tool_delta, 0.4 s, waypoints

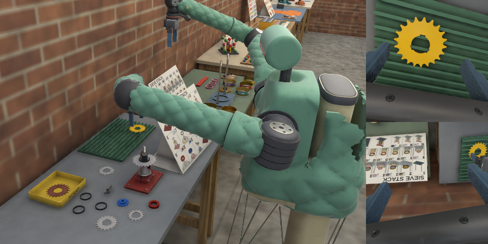R -38 478 1936, 0 100 0, -20 0 -98, 110. L -208 841 1726, 1 100 -1, -34 0 -94, 101. Base. Camera 1738, 2 44 90, 100 -4 0

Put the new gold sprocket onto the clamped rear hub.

R500502499500500500500 L501490513500500500500 B500500500
